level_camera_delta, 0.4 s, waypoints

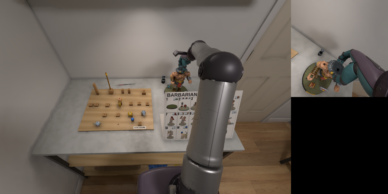R 245 525 719, 1 100 1, -4 -1 100, 45, tips 16 14 124, 24 75 125, 7 75 125, -10 43 56, -22 42 51. Base. Camera 759, 0 75 66, 100 0 0

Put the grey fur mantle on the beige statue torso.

R500496500499499501486t502521496i499489498m500490498r500500500l501500501 B500500500
